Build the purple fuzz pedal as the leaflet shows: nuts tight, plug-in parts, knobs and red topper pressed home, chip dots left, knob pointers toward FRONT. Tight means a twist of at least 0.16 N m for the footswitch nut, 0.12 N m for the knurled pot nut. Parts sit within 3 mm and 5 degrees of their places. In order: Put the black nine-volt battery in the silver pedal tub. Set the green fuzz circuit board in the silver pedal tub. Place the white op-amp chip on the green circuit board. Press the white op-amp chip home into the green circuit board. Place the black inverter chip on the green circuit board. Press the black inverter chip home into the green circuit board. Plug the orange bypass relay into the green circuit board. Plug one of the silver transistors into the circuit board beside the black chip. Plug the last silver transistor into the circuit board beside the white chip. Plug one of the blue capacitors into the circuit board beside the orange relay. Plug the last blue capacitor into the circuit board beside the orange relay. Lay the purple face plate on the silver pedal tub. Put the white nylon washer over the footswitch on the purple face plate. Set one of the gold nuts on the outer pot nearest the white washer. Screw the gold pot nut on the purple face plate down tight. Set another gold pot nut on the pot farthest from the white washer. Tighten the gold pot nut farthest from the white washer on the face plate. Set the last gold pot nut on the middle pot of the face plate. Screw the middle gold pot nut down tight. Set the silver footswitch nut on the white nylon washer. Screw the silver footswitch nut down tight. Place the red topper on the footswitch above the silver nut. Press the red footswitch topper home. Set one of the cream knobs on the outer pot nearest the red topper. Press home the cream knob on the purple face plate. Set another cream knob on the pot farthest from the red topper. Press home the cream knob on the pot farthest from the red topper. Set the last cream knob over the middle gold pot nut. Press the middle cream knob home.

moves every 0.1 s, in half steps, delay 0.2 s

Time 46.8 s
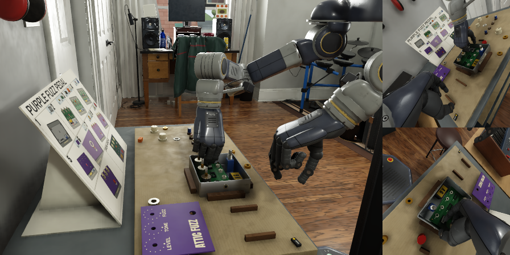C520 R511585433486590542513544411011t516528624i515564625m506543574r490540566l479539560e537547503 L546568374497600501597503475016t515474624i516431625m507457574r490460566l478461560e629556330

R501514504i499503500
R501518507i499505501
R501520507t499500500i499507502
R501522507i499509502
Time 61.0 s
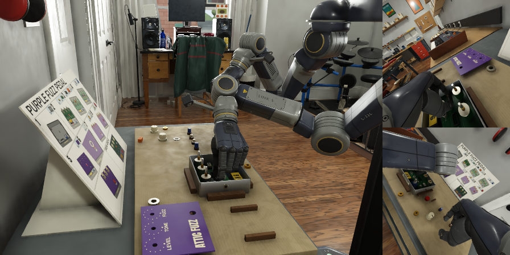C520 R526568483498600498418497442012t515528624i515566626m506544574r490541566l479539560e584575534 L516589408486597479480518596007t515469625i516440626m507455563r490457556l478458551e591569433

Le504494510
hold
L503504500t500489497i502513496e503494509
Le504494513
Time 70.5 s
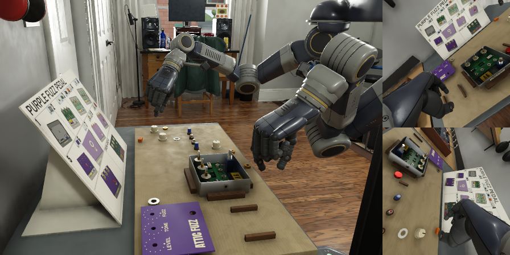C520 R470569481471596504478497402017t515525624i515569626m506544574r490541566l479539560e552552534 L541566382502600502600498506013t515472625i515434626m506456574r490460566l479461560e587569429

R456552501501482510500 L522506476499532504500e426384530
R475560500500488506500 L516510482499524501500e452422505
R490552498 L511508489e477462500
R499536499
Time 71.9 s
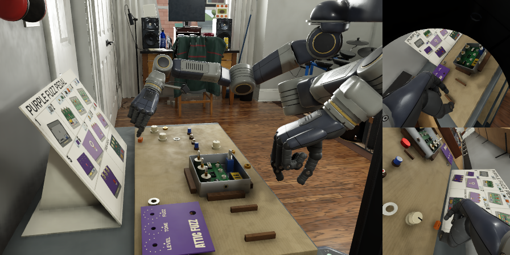C520 R457587481464593499495497400017t515525624i515569626m506544574r490541566l479539560e546551526 L547568374498600501597502476013t515472625i515434626m506456574r490460566l479461560e568544433

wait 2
R504502499501502501500
R504508499501504501500
R504516499500504500500
R503520500
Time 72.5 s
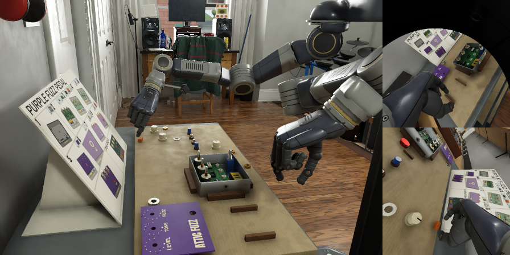C520 R457587480464593500495498400017t515525624i515569626m506544574r490541566l479539560e546551526 L547568374498600501597502476013t515472625i515434626m506456574r490460566l479461560e568544433

R501518499
R501512499
R501508499
R503506500
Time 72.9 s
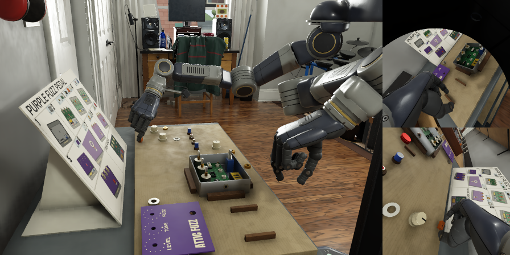C520 R457591481464593500493497400017t515525624i515569626m506544574r490541566l479539560e547553525 L547568374498600501597502476013t515472625i515434626m506456574r490460566l479461560e568544433

hold
hold
hold
Rt500505500i500494500
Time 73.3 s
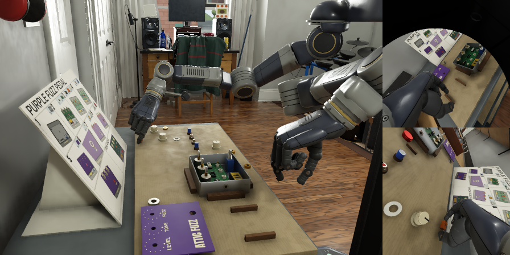C520 R457592481464593500493498400017t515525624i515569626m506544574r490541566l479539560e547554525 L547568374498600501597502476013t515472625i515434626m506456574r490460566l479461560e568544433

hold
Ri500493499
Rt500504500i501493500
Rt500499500i500498500
Rt501504499i501495498m500500499r500500499l500500499
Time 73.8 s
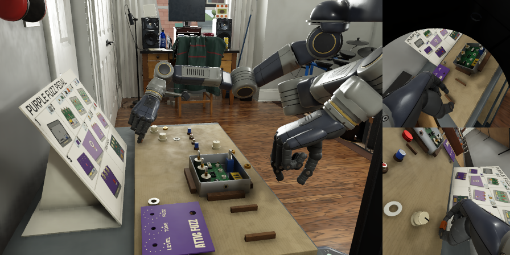C520 R457592481464593500493498400010t515529624i515563626m506544574r490541566l479539560e547554525 L547568374498600501597502476013t515472625i515434626m506456574r490460566l479461560e568544433

Rt501509497i501491496m500500497r500500497l500500497
Rt501512497i502490497l501500497
Rm500500497r500500497
Rm500500497r500500497l501501498
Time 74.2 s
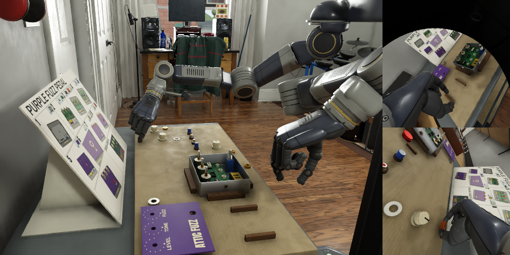C520 R457592481464593500493498400008t515529624i516560625m506544572r490541564l478539558e547554525 L547568374498600501597502476013t515472625i515434626m506456574r490460566l479461560e568544433

R503496497m500500497r500500497l501500498
R503490497m500500497r500500497l500500498
R501484499m500500497r500500497l500500498
R503478500
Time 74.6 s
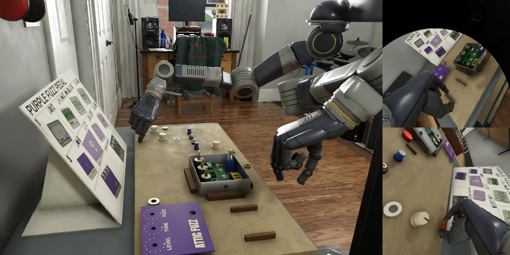C520 R457592480464593500493498400008t515530624i516561626m506544569r490540561l479540555e547554525 L547568374498600501597502476013t515472625i515434626m506456574r490460566l479461560e568544433

R503474500m500500497r500501497l500501498
R501474499
R501482499m500500497l500501498
hold
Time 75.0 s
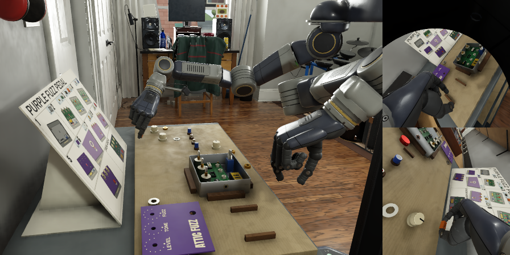C520 R457588481464593500493498400008t515530624i516561626m506544565r490541558l479540553e547552525 L547568374498600501597502476013t515472625i515434626m506456574r490460566l479461560e568544433

Rm500501499r499501499l500501499
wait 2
R507474493
R517448483499498501500
R537440461500496503500e504494513
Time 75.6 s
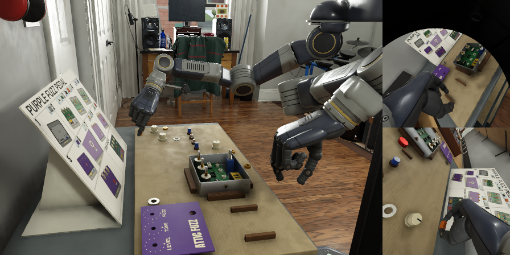C520 R457586481464593500493498400009t515530624i516561626m506545563r490542556l478542551e547552526 L547568374498600501597502476013t515472625i515434626m506456574r490460566l479461560e568544433

R557448441500494503500
R570464429497492503500
R574480422497492503500
R576492420497490503500
